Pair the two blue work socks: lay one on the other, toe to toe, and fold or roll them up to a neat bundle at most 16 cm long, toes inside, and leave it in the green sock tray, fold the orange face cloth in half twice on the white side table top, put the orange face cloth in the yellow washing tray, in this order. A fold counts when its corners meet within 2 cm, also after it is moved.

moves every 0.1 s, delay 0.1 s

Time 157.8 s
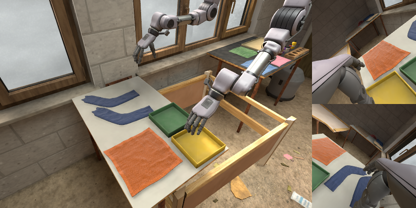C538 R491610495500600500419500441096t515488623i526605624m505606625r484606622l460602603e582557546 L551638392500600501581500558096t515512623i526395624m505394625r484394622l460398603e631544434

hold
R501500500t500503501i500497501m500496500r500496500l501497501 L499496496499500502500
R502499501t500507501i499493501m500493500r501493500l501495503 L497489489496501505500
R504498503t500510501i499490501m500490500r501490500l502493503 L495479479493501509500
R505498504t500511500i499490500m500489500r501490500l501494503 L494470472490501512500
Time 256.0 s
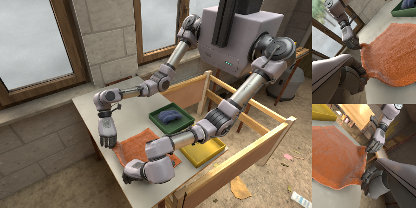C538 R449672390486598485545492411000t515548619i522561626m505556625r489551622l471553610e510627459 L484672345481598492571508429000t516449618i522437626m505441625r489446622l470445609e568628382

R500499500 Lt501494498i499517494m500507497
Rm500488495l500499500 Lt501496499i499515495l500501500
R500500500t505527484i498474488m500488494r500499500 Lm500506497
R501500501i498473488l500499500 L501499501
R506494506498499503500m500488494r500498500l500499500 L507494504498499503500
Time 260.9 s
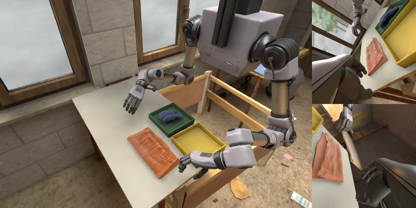C538 R468654435455581462493454411037t515521624i523573625m505572625r487573621l467573610e552652516 L542665344465592484578519440041t515480624i523425625m505425625r487426622l466425609e643641373

R462479512495526485500 L519498452510492486500
R462479513495526485500 L519498453510493486500
R466481513495524486500 L518499457509493487500
R472484511496520489500 L515499465508494489500
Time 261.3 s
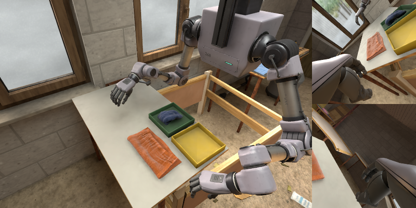C538 R455646440460587470457453423037t515521624i523573625m505572625r487573621l467573610e543652513 L550665327484598494586511450041t515480624i523425625m505425625r487426622l466425609e641634361

R480489508497514492500 L511500476505496492500
R490495505499508496500 L505500488502498496500
L502501497
hold
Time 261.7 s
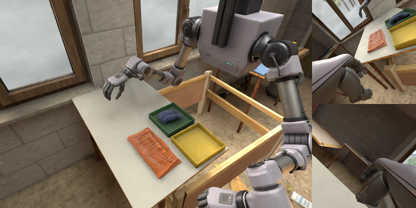C538 R446641444466590473435457437037t515521624i523573625m505572625r487573621l467573610e535651510 L555664316495600502590505456041t515480624i523425625m505425625r487426622l466425609e637630354

hold
R503503498501496500500 L498500505500501500500
R507506497503492500500 L495501511499502501500
R513510496505488500500 L492502519499503502500
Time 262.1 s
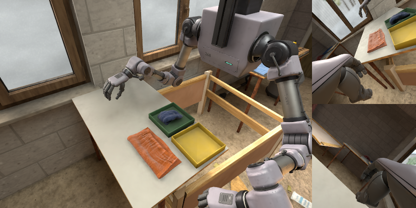C538 R447642443466590473438457434037t515521624i523573625m505572625r487573621l467573610e535651511 L554665317496600502589505455041t515481624i523425625m505425625r487426622l466425609e637631356

R517513495506485500500 L490503525498503502500
R519514494506483500500 L488503529498504502500
R519514493506483500500 L486503533498505502500
R518514493506483500500 L486503534498505503500
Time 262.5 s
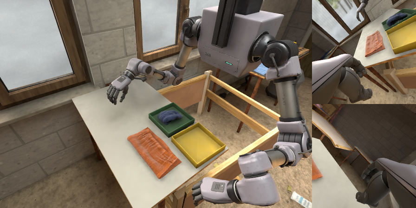C538 R454648441472592475454464419037t515521624i523573625m505572625r487573621l467573610e536651513 L550666328493600499587506451041t515481624i523425625m505425625r487426622l466425609e635637363

R519514492506482500500 L486503534498505503500
R519514493506482499500 L487503534497505503500
R518514493506483499500 L486504534497505502500
R518514493506483500500 L486503533498505502500
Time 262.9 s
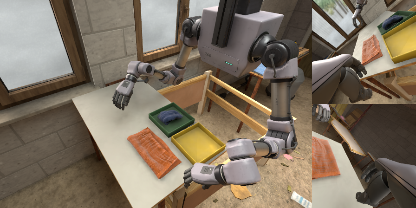C538 R462653438477594476474471408037t515521624i523573625m505572625r487573621l467573610e536651513 L545667340489599496583507445041t515480624i523425625m505425625r487426622l466425609e631643371

R519514492506482500500 L486503534498505503500
R520514492506482499500 L487503533498505503500
R520515493507482499500 L486504534498505503500
R519514493507483500500 L485503534498505503500
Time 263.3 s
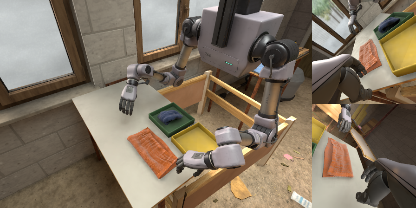C538 R471660435483597481502481402037t515521624i523573625m505572625r487573621l467573610e537652506 L538668356484598494578509438041t515480624i523425625m505425625r487426622l466425609e620651391

R518513493506483500500 L486503532498505502500
R519515492506483500500 L489507529498504502500
R518515493507483500500 L491511523498503502500
R517514493506484500500 L494517516
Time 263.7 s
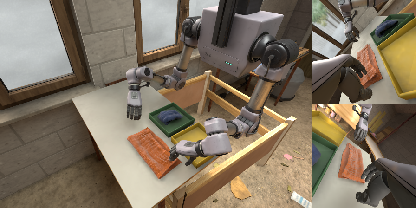C538 R479666432487598486526490404037t515521624i523573625m505572625r487573621l467573610e540652496 L532671369480598492574510433041t515480624i523425625m505425625r487426622l466425609e611653408

R515514493505487499500 L495521510
R513522495503492499500 L497520507
R512529496 L498517505
R509527498 L500513503
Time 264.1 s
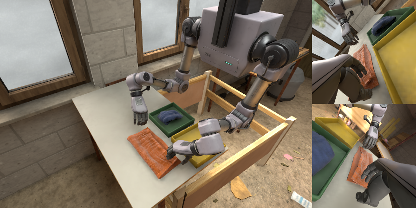C538 R485675430490599490542495409037t515521624i523573625m505572625r487573621l467573610e545652491 L530679373479597491573509432041t515480624i523425625m505425625r487426622l466425609e610653414

R505520499 L500509501
R501514499 L500507500
R500511500 L499506500
R500506500 L500504500
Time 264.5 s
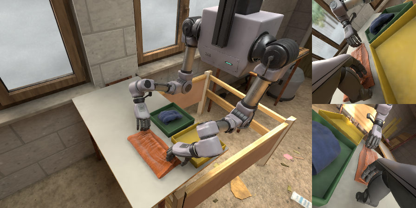C538 R487683429490599490542495409037t515521624i523573625m505572625r487573621l467573610e548653491 L530683374479597491573509432040t515480624i523425625m505425625r487426622l466425609e610653415

hold
hold
L502501497i500501500
L504501495
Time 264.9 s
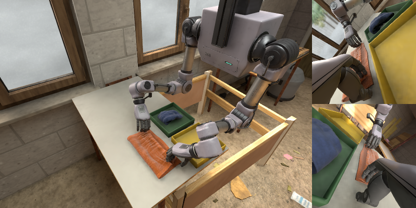C538 R487683429490599490542495409036t515521624i523572625m505572625r487573621l467573610e548653491 L530683374479597491573510432040t515480624i523425625m505425625r487426622l466425609e611653415

L506500494
L507500494i500502500
Ri500499501 L507501493
L506501494i500503500
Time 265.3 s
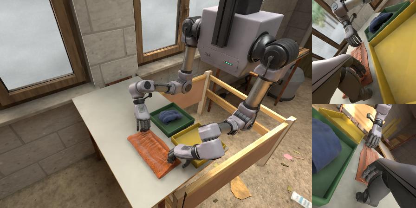C538 R487683429490599490542495409036t515521624i523573625m505572625r487573621l467573610e548653491 L532683372479597491573510432041t515480624i523424625m505425625r487426622l466425609e613653412

L507501494
L506501495i500504500
L504501496
Li500505500
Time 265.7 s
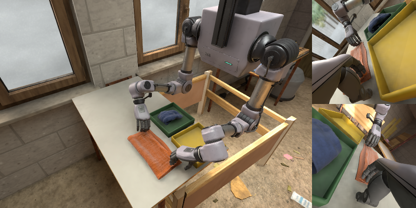C538 R487683429490599490542495409036t515521624i523572626m505572625r487573621l467573610e548653491 L535683369479597491573510432041t515480624i523424626m505425625r487426622l466425609e617653409

hold
Li499506499
hold
Ri500500499 L504501498i499506499
R500501501 L506499497i499506499
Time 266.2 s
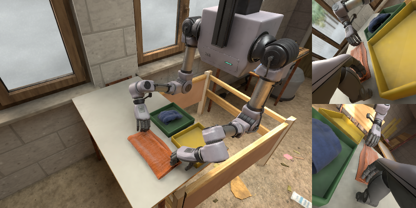C538 R487683429490599490542495409036t515521624i523572626m505572625r487573621l467573610e548653491 L535683369479597492573510432041t515480624i523425626m505425625r487426622l466425609e618653408

R500492500 L505490498
R500481501 L503481498
R496470501 L502474491500499499500i500499500
R492466503500502500500 L505473481501498498500i500496500
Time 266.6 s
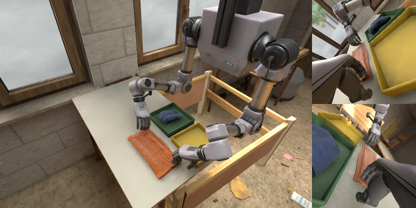C538 R487678430490599490542495409036t515521624i523572625m505572625r487573621l467573610e547653491 L537678368479597491573509432038t515480624i523430625m505425625r487426622l466425609e619653406

R487472504497509500500 L510481467503496497500
R484480506494517500500 L515490455504493496500
R481485508493521500500 L518496450504492496500
R477483509492521500500 L519497449504492496500
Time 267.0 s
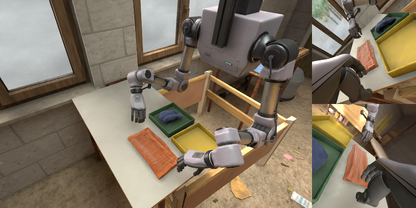C538 R480666432487598486522489403036t515521624i523572625m505572625r487573621l467573610e542653498 L543671350486599494579508440040t515480624i523426625m505425625r487426622l466425609e629648382

R475482510492521500500 L517496449504492496500
R474482510492522500500 L517496448504492496500
R475483510492522500500 L517496449503492496500
R475482510492522500500 L518497450503493495500
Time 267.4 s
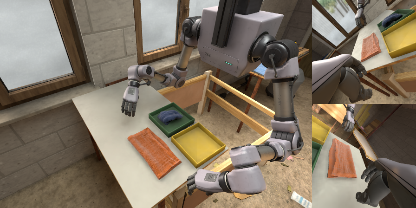C538 R469658436482596479491477403036t515521624i523572625m505572625r487573621l467573610e538652509 L551669328492600499586506450040t515480624i523426625m505425625r487426622l466425609e636637363

R474482510492521500500 L514497460503494496500
R474482510493521500500 L509498472502496498500
R474482510493522500500 L505499486
R475482510493522501500 L502500496500499499500
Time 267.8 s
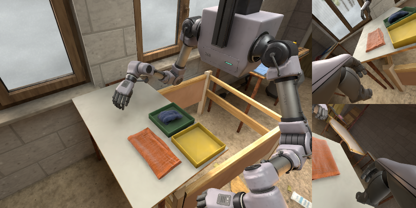C538 R458650440476594475461467414036t515521624i523572625m505572625r487573621l467573610e536651513 L555668316496600502589505455040t515480624i523426625m505425625r487426622l466425609e636631356

R476483510492522501500
R477484509493520500500
R481487506495516500500
R485490504496512500500
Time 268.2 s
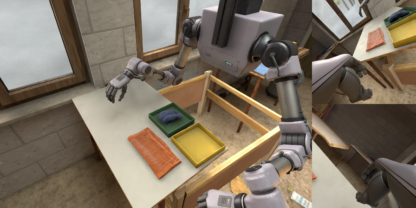C538 R448643444468591474439459432036t515521624i523572625m505572625r487573621l467573610e535651511 L555668316497600502590504456040t515480624i523426625m505425625r487426622l466425609e635631356

R493495502498507500500
hold
hold
hold
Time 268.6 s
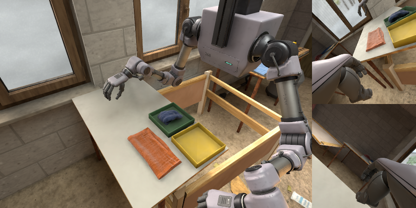C538 R446642444467591474435458437036t515521624i523572625m505572625r487573621l467573610e535651509 L555668316497600502590504456040t515480624i523426625m505425625r487426622l466425609e635631356

hold
R500496501e500496501 L500496500e500496500
R500489500e500489501 L500489500e500489500
R499481500e500482500 L500481500e501481500
R499474500e499478499 L500475500e501477499
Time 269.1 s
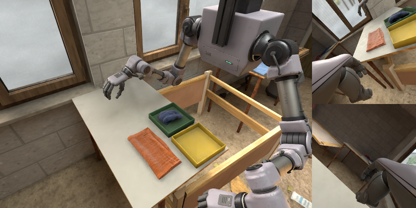C538 R446639444467591474435458437036t515521624i523572625m505572625r487573621l467573610e535647509 L555665316497600502590504456040t515480624i523426625m505425625r487426622l466425609e636627356

R500473500e498477499 L500473500e501476499
R500476500e500479499 L499476500e500478499
R500478500e500479500 L500478500e500479500
R500479500e501479500 L500479500e500479500
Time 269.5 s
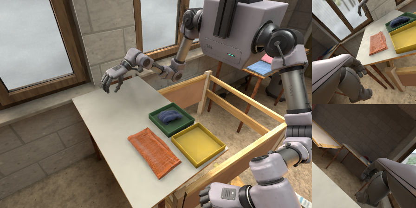C538 R446628444467591474435458437036t515521624i523572625m505572625r487573621l467573610e534637509 L555654316497600502590504456040t515480624i523426625m505425625r487426622l466425609e636617355

R500480500e501479500 L500480500e501479500
R500480500e501479500 L500479500e500479500
R500483500e503480501 L500483500e500480501
R500490500e505484501 L500490500e499485502
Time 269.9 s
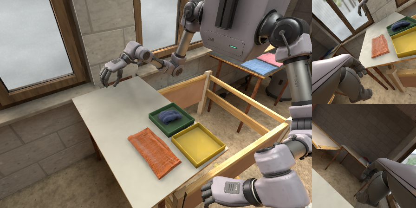C538 R446619444467591474435458437036t515521624i523572625m505572625r487573621l467573610e534628509 L555645316497600502590504456040t515480624i523426625m505425625r487426622l466425609e636608355

hold
hold
hold
hold
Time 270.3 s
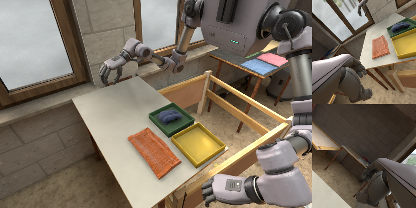C538 R446618444467591474435458437036t515521624i523572625m505572625r487573621l467573610e535626510 L555644316497600502590504456040t515480624i523426625m505425625r487426622l466425609e635607356

R500499500
B499500497
B495500487
B491500473
B486500458
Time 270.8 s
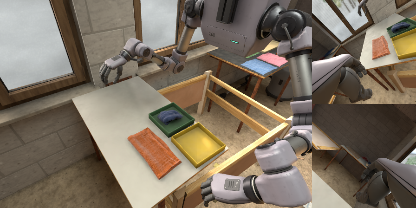C538 R447617448466591475433458438036t515521624i523572625m505572625r487573621l467573610e538626513 L552644317497600502589504454040t515480624i523426625m505425625r487426622l466425609e633607356

B483501446
B479501436
B477501430
B475501425
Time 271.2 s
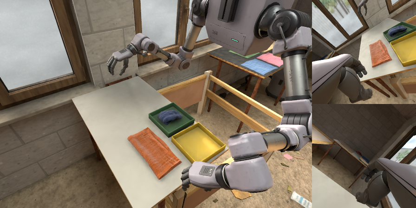C538 R453617477462591481424458450036t515521624i523572625m505572625r487573621l467573610e555626527 L536644330497600503580504440040t515480624i523426625m505425625r487426622l466425609e620607355

B475502424
B476502427
B478501431
B481501439
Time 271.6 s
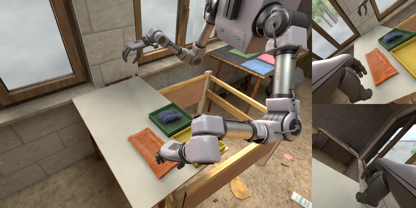C538 R469617514459591490415458468036t515521624i523572625m505572625r487573621l467573610e579626540 L517644353498600503565504424040t515480624i523426625m505425625r487426622l466425609e605607358

L499500500500500501500 B484501448
B487500461
B491500473
hold
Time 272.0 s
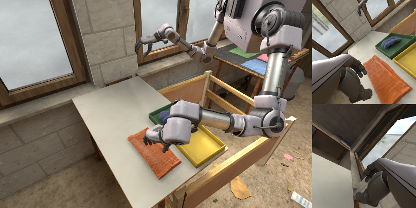C538 R483618535458591495411458480036t515521624i523572625m505572625r487573621l467573610e593626544 L508644369498600503553504415040t515480624i523426625m505425625r487426622l466425609e597607361

L499499499
hold
hold
hold
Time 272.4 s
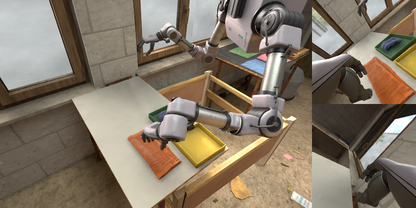C538 R483617536458591496411458481036t515521624i523572625m505572625r487573621l467573610e593626544 L507644369498600503552504415040t515480624i523426625m505425625r487426622l466425609e597607361

hold
hold
L503508499500499500500
L508518498500498500500
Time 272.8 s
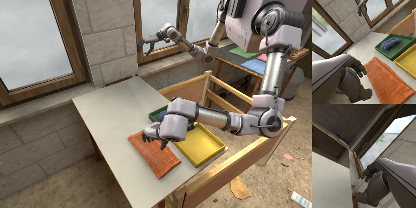C538 R483617536458591496411458481036t515521624i523572625m505572625r487573621l467573610e593626544 L507644369498600503552504415040t515480624i523426625m505425625r487426622l466425609e597607361

L513530496500497500500
L516538494500496500500
L517542494500496500500
L517542494500496500500
